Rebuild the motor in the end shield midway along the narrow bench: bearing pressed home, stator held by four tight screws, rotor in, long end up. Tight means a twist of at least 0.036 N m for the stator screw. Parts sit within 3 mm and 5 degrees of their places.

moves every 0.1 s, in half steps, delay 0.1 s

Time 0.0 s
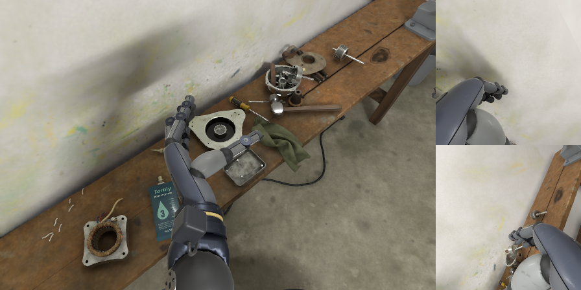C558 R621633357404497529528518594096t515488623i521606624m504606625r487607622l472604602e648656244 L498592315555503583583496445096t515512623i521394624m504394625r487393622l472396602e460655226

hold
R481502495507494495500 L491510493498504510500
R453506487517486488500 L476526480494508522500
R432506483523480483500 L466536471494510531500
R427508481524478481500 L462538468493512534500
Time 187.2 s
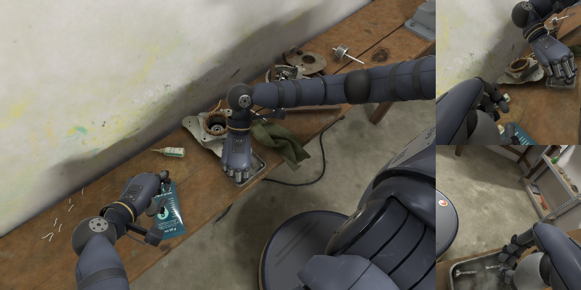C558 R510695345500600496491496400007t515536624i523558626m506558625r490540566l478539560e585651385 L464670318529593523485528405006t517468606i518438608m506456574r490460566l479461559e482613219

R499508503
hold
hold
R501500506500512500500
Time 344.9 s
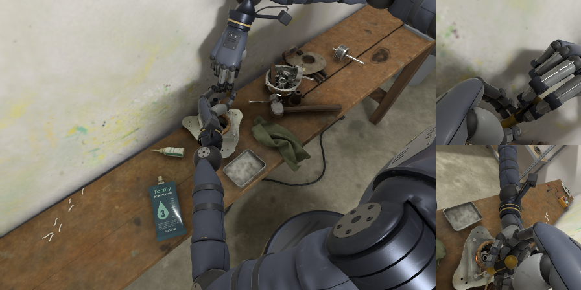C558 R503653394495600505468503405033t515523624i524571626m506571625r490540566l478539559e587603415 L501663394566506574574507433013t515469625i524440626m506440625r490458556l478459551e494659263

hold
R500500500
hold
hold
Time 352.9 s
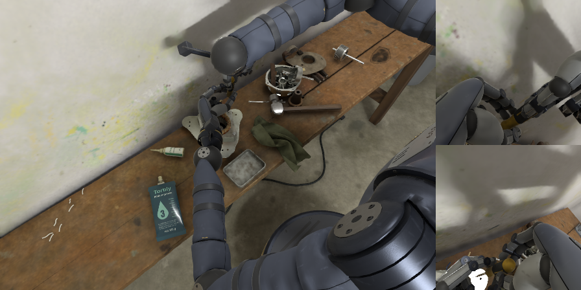C558 R503653394496600506527496596014t515529624i524559625m506558625r490543556l478541551e569593401 L501663394567506574574507433014t515470624i524441626m506440625r490460564l479460557e495659263

Rt501507499i499496499m500497499 Lr500500497l501499498
Rt500502500i500499500m500499500 Ll501499498
Rt500499500i500501500m500501500 Lr500500497l501499498
Rt500498500i500502500m500502500 Ll500500498
Rt500497500i500504500m500504500 Lr500499497l500500498
Rt500496500i500506500m500506500
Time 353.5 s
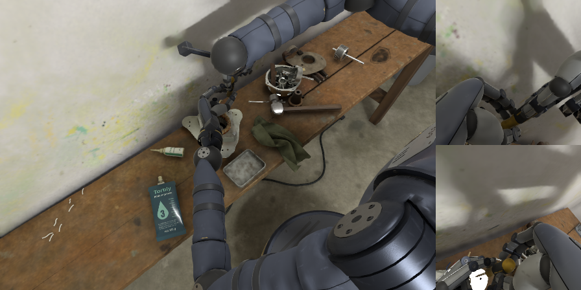C558 R503653394496600506527496596019t515527624i524562625m506561625r490543556l478541551e569593401 L501663394566506574574507433014t515470625i524441626m506440625r490460559l479459553e495659263

Rt500494500i500509500m500510500r500500503l501498503 Lr500499498l500499498
Rt500497500r500499504l500498505
Rr500498507l500499504
Rl500499502 Lr500499499
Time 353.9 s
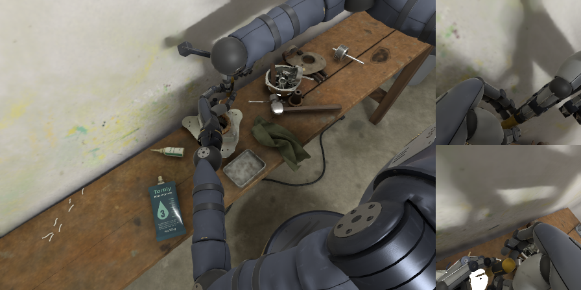C558 R503653394496600506527496596033t515522624i524570625m506570625r490542560l478539555e569593401 L501663394566506574574507433014t515470625i524441626m506440625r490459557l478459551e495659263

Rr500500503l500500502
R500498500r500500502
R499498498500490500500r500500502 Lr499499499
R501498497501452497500l501500502e525478524
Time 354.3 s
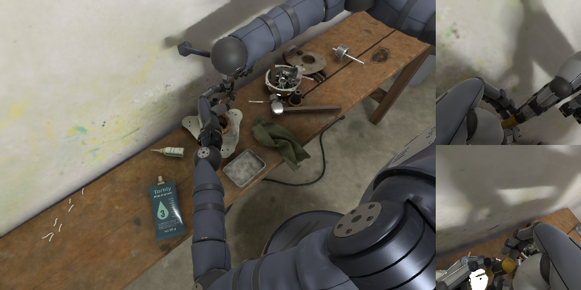C558 R502653394496600505525496597033t515523624i524570625m506571625r490541564l478539557e569593401 L501663394566506574574507433014t515470625i524441626m506440625r490458556l478458551e495659263

R501500497503416497500r500499501
R504498498505398496500r500499501
R506498498504396494500l500500502e570472551
R504500498504396494500
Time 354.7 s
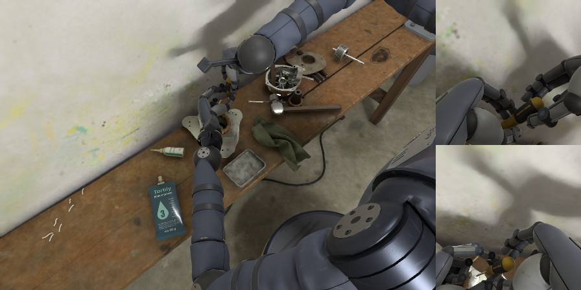C558 R503653393496600505458493590033t515523624i524570625m506571625r490540566l479539559e581587411 L501663394567506574574507433014t515470625i524441626m506440625r490458556l478458551e494659263

R502500499504394494500e581482546
R503500503505394496500
R504500505503398497500e570490531
R502500504503412497500e549480518
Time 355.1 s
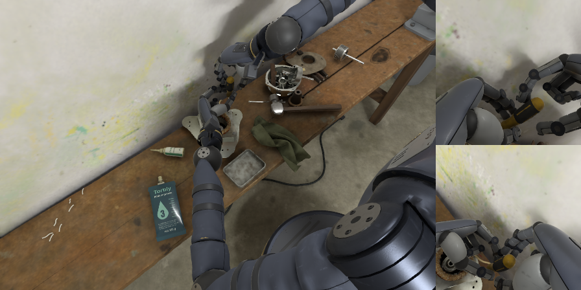C558 R504653394496600506406495535033t515523624i524570625m506571625r490540566l479539560e597584420 L501663394566506574574507433014t515470625i524441626m506440625r490458556l478458551e495659263

R499498503501426497500e527472506
R499498503501432497500
R498498505501436497500 Li498507497r500499500
R498498505501440497500
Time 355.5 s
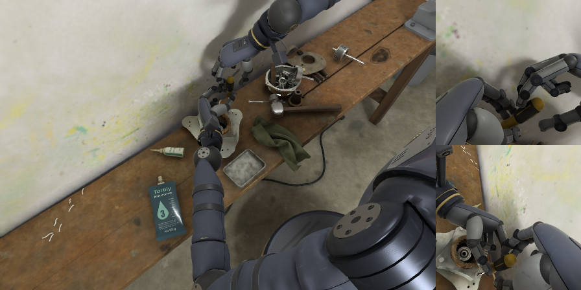C558 R504653394496600506401497483033t515523624i524570625m506571625r490540566l479539560e601580421 L501663394566506574574507433014t515470625i524442626m506441625r490457556l478458551e495659263

R497498503501442497500e503548507
R498500501503438497500e499580507
R498500501503428497500e484600498
R499500503503420497500e470592487
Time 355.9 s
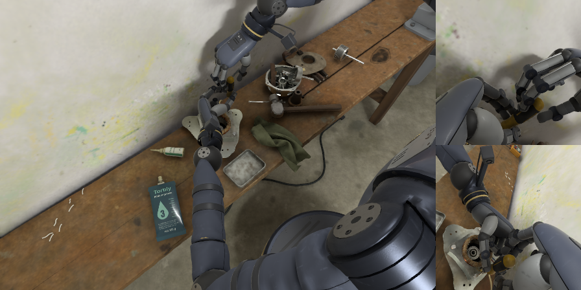C558 R503652394496600506420500440033t515523624i524570625m506571625r490540566l479539560e600595422 L501663394566506574574507433014t515470625i523442625m506441625r490457556l478458551e494659263

R499502503505410496500
R496502502505404496500
R497500497503430497500
R497500493
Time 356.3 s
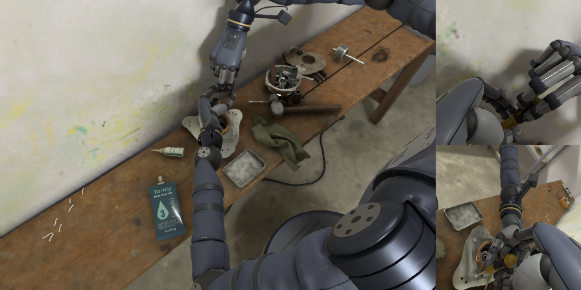C558 R503653395495600505468503405033t515523624i524571625m506571625r490540566l479539560e588603415 L501663394566506574574507433014t515470625i523441625m506441625r490457556l478458551e494659263

R498500496502494499500
hold
R500500500
hold
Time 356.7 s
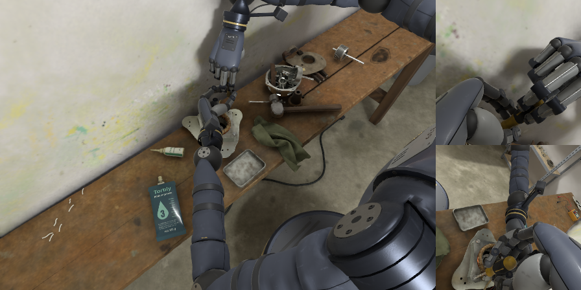C558 R503653394495600505471503404033t515523624i524571625m506571625r490540566l479539560e586603414 L501663394567506574574507433014t515470625i523442625m506441625r490457556l478458551e494659263

Rt500502500i500497500m500498500
Rt500504500i500495500m500496500
Rt500504500i500495500m500496500
Rt500504500i500495500m500496500
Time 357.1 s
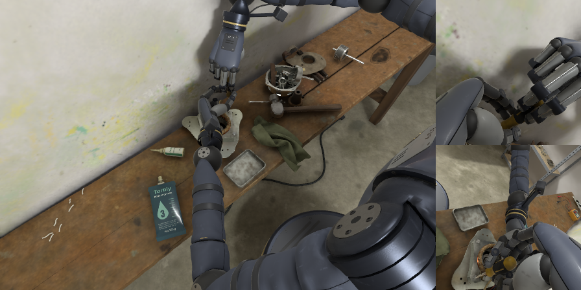C558 R503653394495600505471504404026t515526624i524566625m506567625r490540566l479539560e586603414 L501663394567506574574507433014t515470625i523442625m506441625r490457556l478458551e494659263

Rt500503500i500495500m500496500
Rt500503500i500495500m500496500
Rt500503500i500495500m500496500
Rt500504500i499500499m500496500
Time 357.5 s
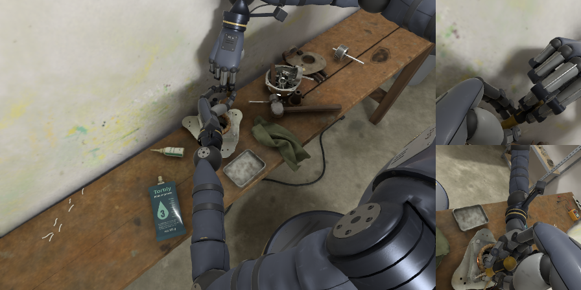C558 R503653394495600505471504404018t515529624i524562626m506563625r490540566l479539560e586603414 L501663394566506574574507433014t515470625i523441625m506441625r490457556l478458551e494659263

Rt500504500i499501499m500495500
Rt500499500i499498500m501500500
Rt500503499i500494499m500498499r500500499l500500499
Rt500507498i499492499m500497498r500500497l500500497
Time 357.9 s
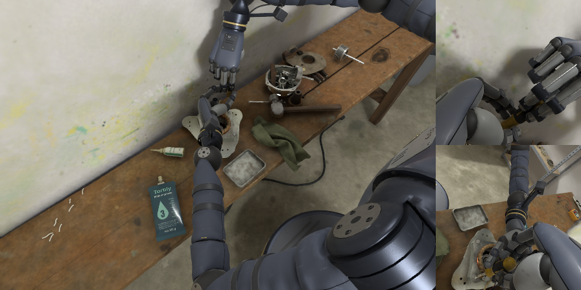C558 R503653394495600505471504404016t515530624i524561626m506562626r490540566l479539560e586603414 L501663394567506574574507433014t515470625i523441625m506441625r490457556l478458551e494659263

Ri499494498l501500497
Rt500508498m500496498r500500497
Rr500500497l501501498
Rl500500498
Rt501508498r500500497l500500498
Ri499494499r500500497l500500498 Lt501489497i499506498
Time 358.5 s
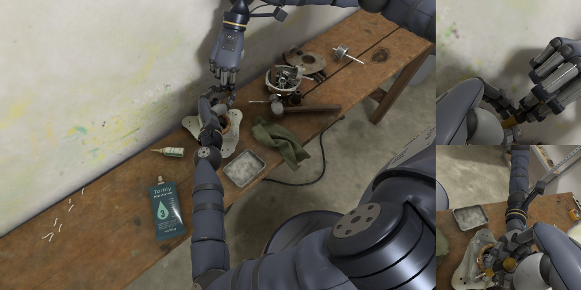C558 R503653394496600505471504404014t515531624i524560625m506561625r490540561l479540555e586603414 L501663394566506574574507433014t515470625i523441625m506441625r490457556l478458551e494659263

Rl500501498 Lt500496499i500503499m500502499
Rr500501498l500501498 Lt500501500i500499500m500499500
Lt500502500i500498500m500498500
Rr499501498l500501498 Lt500503500i500497500m500497500
Rt501509498 Lt500504500i500496500m500496500
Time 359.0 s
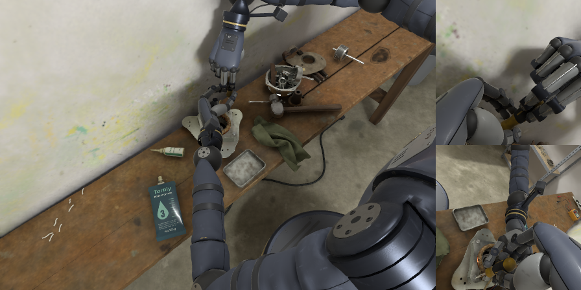C558 R503653394496600505471504404014t515531624i524560626m506561625r490541557l479541552e586603414 L501663394566506574574507433018t515472625i524439625m506438626r490457556l478458551e494659263

Rr499501499 Lt500505500i500493500m500493500r500502503l500501503
Rr500502499 Lt500502500r500503504
Rt501510497m500496499 Li500496500r500502507l501502506
hold
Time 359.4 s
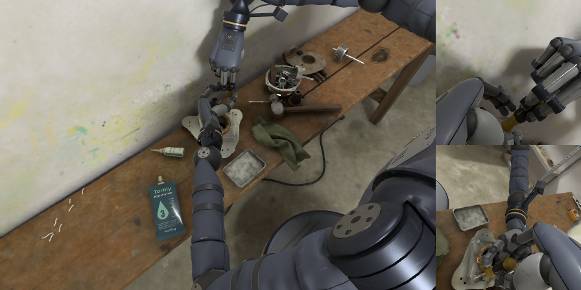C558 R503653394496600505471504404014t515531624i524560626m506561625r490542556l478541551e586603414 L501663394566506574574507433029t515476625i524432625m507431626r490460560l478460554e494659263

Ri499494498 Lr500500504l500500503
Ll500500502
Rt501510497m499495498 Lr500500502l500500502
R500500500 Lr500500502
R500500500500502500500
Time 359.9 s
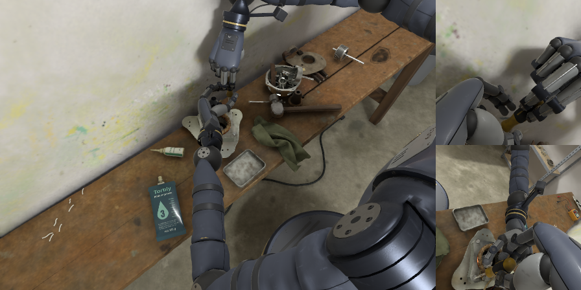C558 R503653394496600505471504404014t515531624i524560626m506560625r490543556l478541551e586603414 L501663394567506574574507433029t515475625i524432626m507431626r490460565l478461559e494659263

R501500502499534503500
R502502504497574503500e567492534
R506502504495592504500
R505502502496588506500
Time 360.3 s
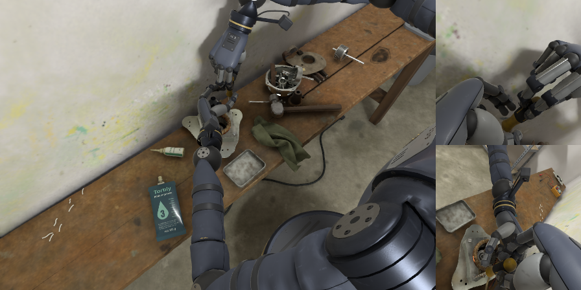C558 R503653395496600505433502426014t515531624i524559626m505560625r490543556l478541551e597601420 L501663394567506574574507433029t515475625i524432626m507431626r490460566l478461559e495659263

R503502501496582506500
R501502497496576506500
R503502497497572503500
R503502497497574503500
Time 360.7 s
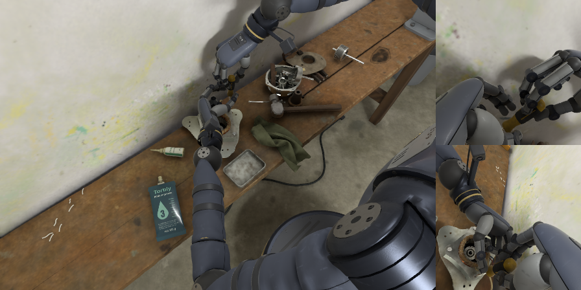C558 R503653394496600506404497474014t515531624i524559626m505560625r490543556l478541551e604595423 L501663394567506574574507433029t515475625i524432626m507431626r490460566l478461559e495659263

R501502497497578503500
R499502498495580504500
R497502499495588504500
R497502499495598504500
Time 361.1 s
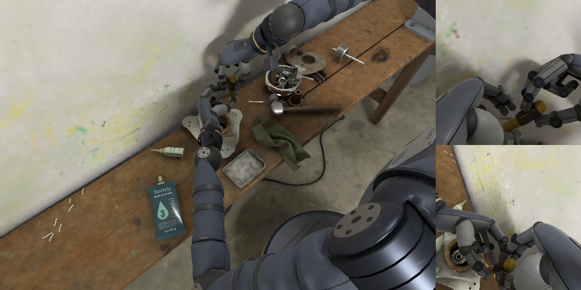C558 R504653394496600505406494532014t513531624i524559625m505560625r490543556l478541551e600596422 L501663394567506574574507433029t515475625i524432626m507431626r490460566l478461559e495659263

R497502497498602505500
R497502497497604503500t505511497e414514456
R497502497495606504500
R497502497495602504500
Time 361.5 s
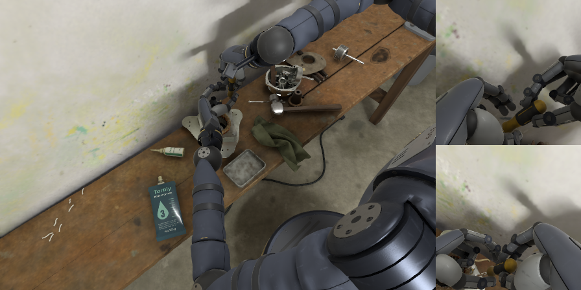C558 R503653394494600505454493588013t512531624i524558625m506562625r490543556l478541551e585600414 L501663394566506574574507433029t515475625i524432626m507431626r490460566l478461559e495659263

R500502500498570501500
R502502504499530498500
R501500506499508498500
hold
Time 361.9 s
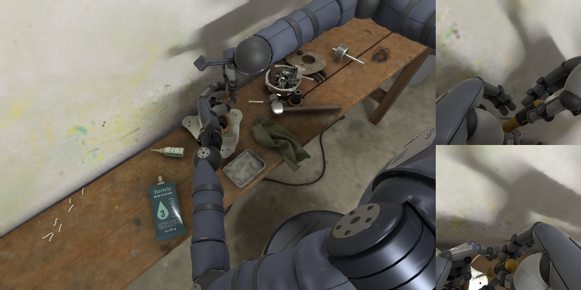C558 R503653394495600505484494598013t513531624i524557625m506562625r490543556l478541551e578603409 L501663394567506574574507433029t515475625i524432626m507431626r490460566l478461559e494659263

R500502500t505511497i499498499m500493497
Re497492499
hold
hold
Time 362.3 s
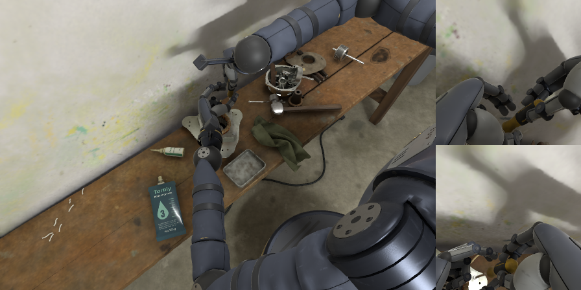C558 R502653394495600506484494598013t514532624i523558625m506562625r490543556l478541551e578602409 L501663394567506574574507433029t515475625i524432626m507431626r490460566l478461559e495659263

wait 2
Lt500494500i500505500m500506500
hold
Lt500494500i500506500m500506500
Lt500500499i500506500m500506500
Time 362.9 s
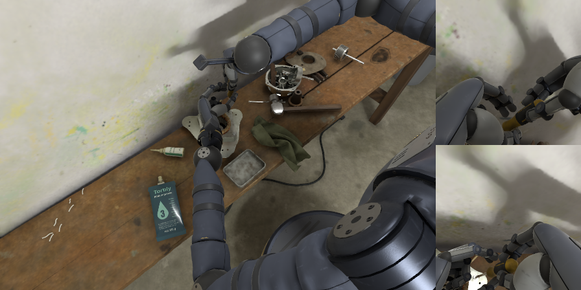C558 R502653394496600505484494598013t514532624i523558625m506562625r490543556l478541551e578602409 L501663394567506574574507433021t515472625i524436626m507436626r490460566l478461559e495659263

Li500506500m500506500
Li500506500m500506500
Li500506500m500501500
Lt501497500i500502499m500502499
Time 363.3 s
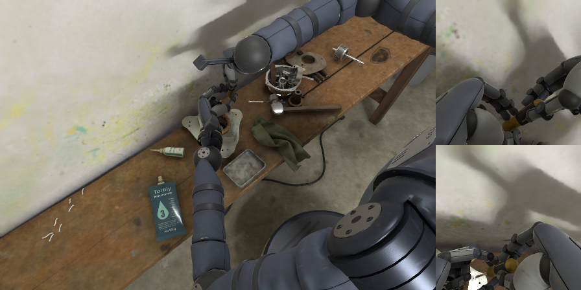C558 R503653394496600505484494598013t515532624i523558625m506562625r490543556l478541551e578602409 L501663394566506575574507433017t515474624i524442626m507442626r490460566l478461559e495659263

Lt501492499i499503499m499504498r500500499l501500499
Lt501487497i499504497m499506497r500500497l501500497
Lt501487497i499505498
Lt501487497i499507498m500507497r500500497
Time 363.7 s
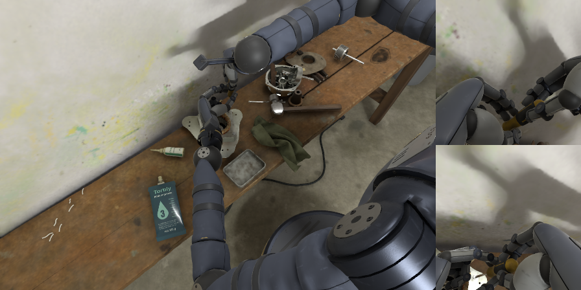C558 R503653394496600505484494598013t515532624i523558625m506562625r490543556l478541551e578602409 L501663394567506574574507433015t515472624i524442625m506442626r490460564l479461557e495659263

Lr500500497l501500498
Ll501500498
Lr500500497l500500498
Rt503506499i500499500m500495499 Ll500500498
Rt500501500i500499500m500499500 Lr500499497l500500498
Rt500499500i500501500m500501500
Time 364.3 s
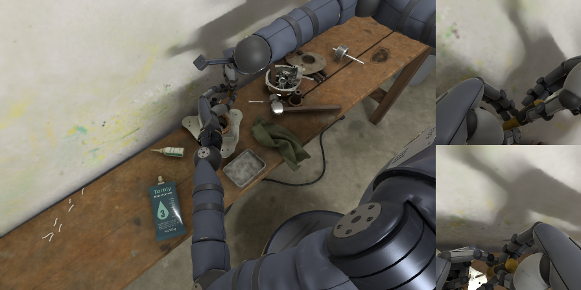C558 R503653394496600505484494598014t515531624i523558625m506562625r490543556l478541551e578602409 L501663394566506574574507433014t515472624i524443626m507442626r490460560l479460554e495659263

Rt500498500i500503500m500503500 Lr500499498l500499498
Rt500497500i500505500m500504500
Rt501494500i500509500m500506500r500499501l500499501
Rt501494500i500509500m500506500r500497503l501498503 Lr500499499l500499499
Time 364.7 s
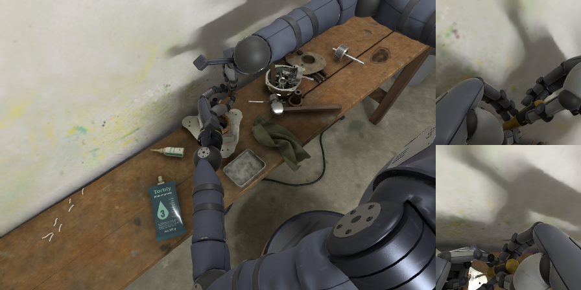C558 R503653394496600505484494599020t514528624i524562625m506566626r490543556l478541551e578602409 L501663394567506574574507433014t515472624i524443626m507442626r490459557l478459552e495659263

Ri500507500r500498506l501498505
Ri500504500r500499504l500499503
Rr500500503l500500502 Lr499499499
R500498500r500500502l500500502
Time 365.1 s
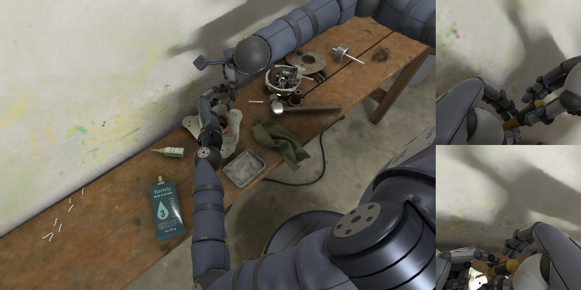C558 R503653394496600505484494599032t515523624i524570625m506571626r490540561l478539555e578602409 L501663394566506574574507433014t515472624i524443626m507442626r490458556l478459551e495659263

hold
R501498497502486499500r500500502
R501498497503452497500r500500502l500500502
R504498498503422497500r500500502
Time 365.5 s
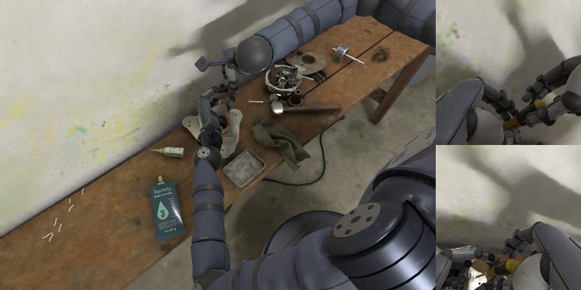C558 R502653394496600506469493595032t515523624i524570625m506571626r490540564l478539558e580601411 L501663394566506574574507433014t515472624i524443626m507442626r489457556l478459551e495659263

R504500500503410497500r500500502e569482544
R504500500502408495500l501500501
R503498501504406494500r500500501
R501498502503420497500e559488527
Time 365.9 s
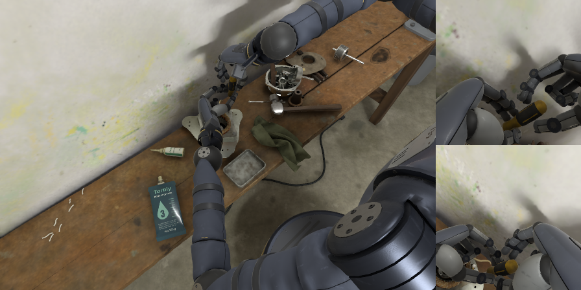C558 R503653394497600506416494554032t515523624i523570625m506571626r490540566l479539559e595598419 L501663394567506574574507433014t515472624i524443626m507442626r489457556l478459551e495659263

R497498503500456500500
hold
hold
hold
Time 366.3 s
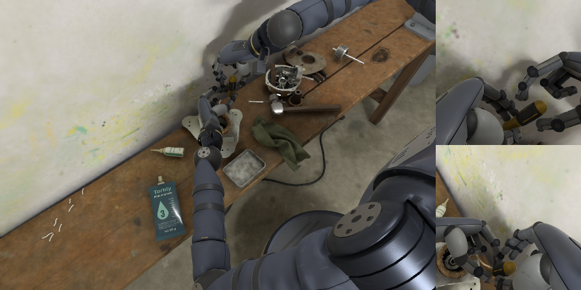C558 R503653394496600505407494537032t515523624i523570625m506571626r490540566l479539559e599597421 L501663394566506574574507433014t515472624i524443626m507442626r489457556l478459551e495659263

R500500500
hold
Ri500501500m500499499
R504500500t500504500i500499500m500497499r500500499
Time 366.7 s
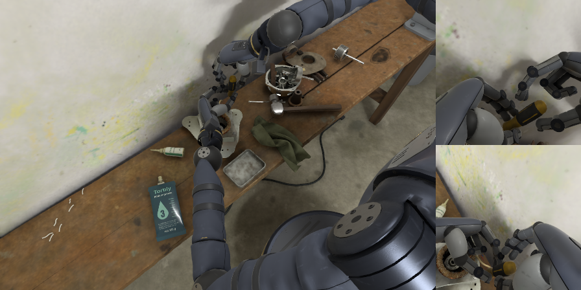C558 R503653394496600505407494537032t515523624i524571625m506570625r490540566l479539559e599597421 L501663394566506574574507433014t515472624i524443626m507442626r489457556l478459551e495659263

R507500501t500499500i500501500m501500500r500500501
R507500501t500503500i500499500m500498500r500500499 Lt501486496m499505498r500499500
R503500501t500500501m500499500r500500501
Rt500502500m500499500r499500500
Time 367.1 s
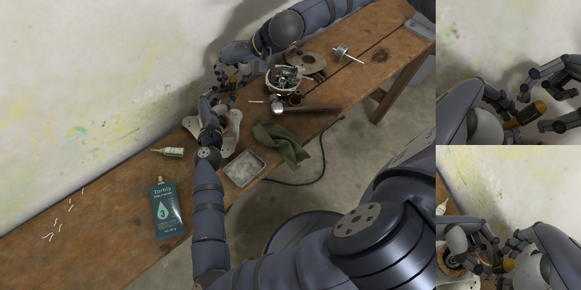C558 R504653394496600505407494537029t515525625i523570625m506568625r490540566l479539559e600597421 L501663394566506574574507433014t515472624i524443626m506442626r490457556l478459551e495659263

Rt499500500r500500501
Rt500505500i500496501m500496501
Ri500496500m500496500
Rt500505500i500495500m500495500
Rt500505500i500494500m500494500
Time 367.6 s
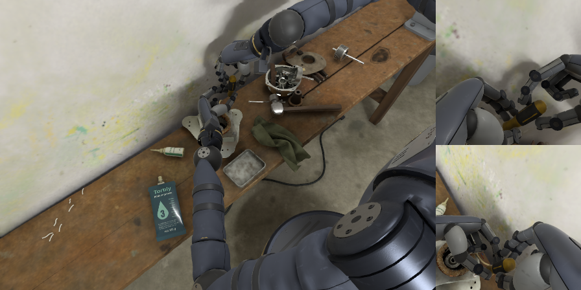C558 R504653394496600505407494537021t515529625i524566625m506564625r490540566l479539559e600597421 L501663394566506574574507433014t515472624i524443626m506442626r490457556l478459551e495659263

Rt500500499
Rt500499500i500495500m500499500 Li498507497m500506498
Ri500494500
Ri500494500m500501499
